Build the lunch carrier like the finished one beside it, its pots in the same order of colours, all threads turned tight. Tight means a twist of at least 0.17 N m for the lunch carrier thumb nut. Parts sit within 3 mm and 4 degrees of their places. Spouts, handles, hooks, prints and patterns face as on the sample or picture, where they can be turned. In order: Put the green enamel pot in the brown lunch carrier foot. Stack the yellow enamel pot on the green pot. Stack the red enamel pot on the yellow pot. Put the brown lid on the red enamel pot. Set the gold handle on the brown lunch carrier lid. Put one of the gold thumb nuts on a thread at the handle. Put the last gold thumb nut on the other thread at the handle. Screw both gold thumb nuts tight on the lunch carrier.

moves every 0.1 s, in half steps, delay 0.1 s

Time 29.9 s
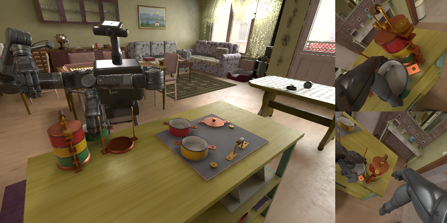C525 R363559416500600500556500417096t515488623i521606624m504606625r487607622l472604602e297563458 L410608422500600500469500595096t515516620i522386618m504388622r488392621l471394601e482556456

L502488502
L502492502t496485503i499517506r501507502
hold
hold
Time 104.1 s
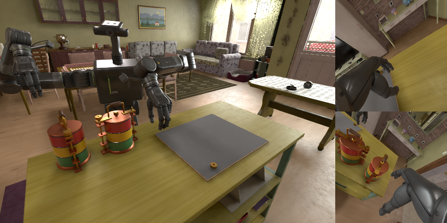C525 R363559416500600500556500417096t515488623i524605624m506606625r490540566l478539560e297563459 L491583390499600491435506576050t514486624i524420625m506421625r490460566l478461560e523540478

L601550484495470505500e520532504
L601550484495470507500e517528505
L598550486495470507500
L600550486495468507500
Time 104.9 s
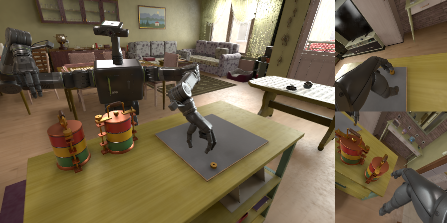C525 R363559416500600500556500417096t515488623i524605624m506606625r490540566l478539560e297563459 L532605382495599484409502541050t514486624i524420625m506421625r490460566l478461560e529555479

L563544491495480503500
L537540497
L514532501498496500500
L504516501
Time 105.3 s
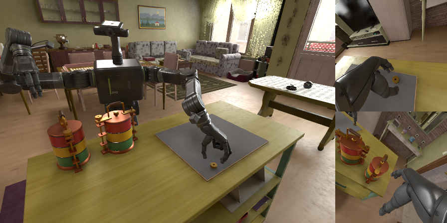C525 R363559416500600500556500417096t515488623i524605624m506606625r490540566l478539560e297563459 L545615380494598481404500528050t514486624i524420625m506421625r490460566l478461560e527561476

hold
hold
hold
Rt500505501i500491501m500494500 L500510502t501494501i500506500m500505501
Rt500511501i500486501m500489500 L500520502t501489501i500511500m500510501
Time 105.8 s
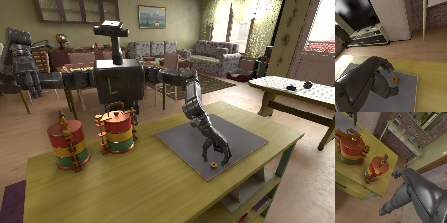C525 R363559416500600500556500417096t515488623i524605624m506606625r490540566l478539560e297563459 L546617380495598480404500527050t514486624i524420625m506421625r490460566l478461560e527562476

Rt500511501i500487500m500488500 L502524502t500488500i500512500m500512500
Rt500513500i500489500m500488500 L502518502t500489500i500513500m500513500
Rt500512500i500488500m500488500 L501512504t500491500i500506500m500506500
Rt500512500i500487500m500488500 Lt500497500i500505500m500505500
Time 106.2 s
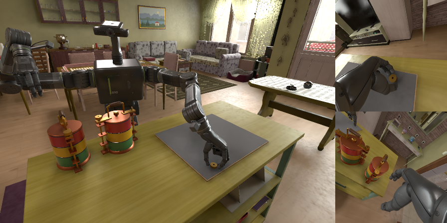C525 R363559416500600500556500417075t515501624i524589625m506593625r490540566l478539560e297563459 L546621380495598480404500527025t515474625i524434626m506434626r490460566l478461560e527565476

Rt500512500i500488500m500488500 Lt500496499i499503499m500502499
Rt500511500i500495500m500488500 Lt501489496i499507498m500506497r500500498l501499498
Rt500510500i500495500m500495500 Lt502480493i498510497m500509496r500500497l501499497
Rt500502500m500495500 L500502502t502480493i499510497
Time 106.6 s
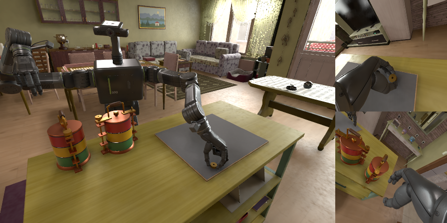C525 R363559416500600500556500417045t515516624i524575625m506577625r490540566l478539560e297563459 L546622380495598480404501527020t515472625i524437626m506436625r490460565l478461559e527565476

Rt500503500 Lt501479493i498511496m499510496r500500497l501499497
Ri500498500 L500500502r500500497
Rt500510498i499495499m500495498r500501498l501501498 Ll500500498
Rt500502500i500499500m500499500r500501500l501500500 L501496504m500510497r500499497l500500498
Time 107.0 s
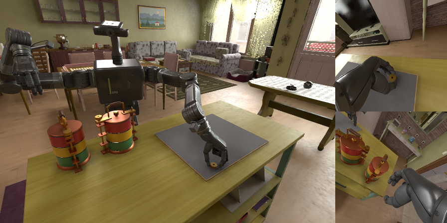C525 R363559416500600500556500417036t515521624i524571625m506572625r490540566l478539560e297563459 L546622380495598480404501527019t515471624i524437625m506437624r490460561l479460555e527565476

Rt500499500i500502500 L499486504
Rr500500501l500500501 L495470505r500499497l500499498
L479450514
R501498504 L461438525e513460517
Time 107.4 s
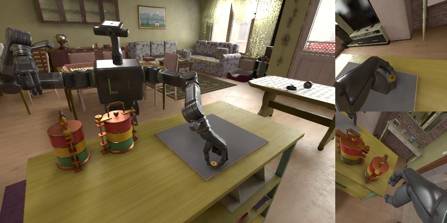C525 R363559416500600500556500417033t515523624i524571625m506571625r490540566l479539560e297563459 L545619380495598480404500527019t515471624i523438625m506437625r490459558l478460553e527564476

R510498502500496500500 L436438539r500499499l500499498e518454526
R521500498502490500500 L418446548e516458525
R540504493504480499500 L409450552e510462520
R557508488505472497500 L407450554502500502500r500499499e504464513
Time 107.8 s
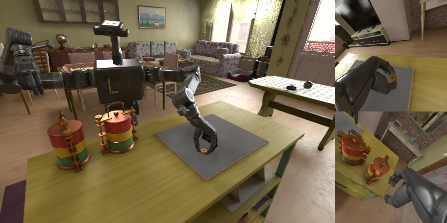C525 R365559416500600500559500419034t515522624i524572625m506571625r490540566l479539560e297563457 L533608387495598479404501527019t515471624i523438625m506437625r490458557l478458551e531555481

R572510485507466497500 L406450556e499466508
R580510486507464497500 L404450555e493464505
R582508485507462497500 L405450553
R580510484507462495500 L405448553
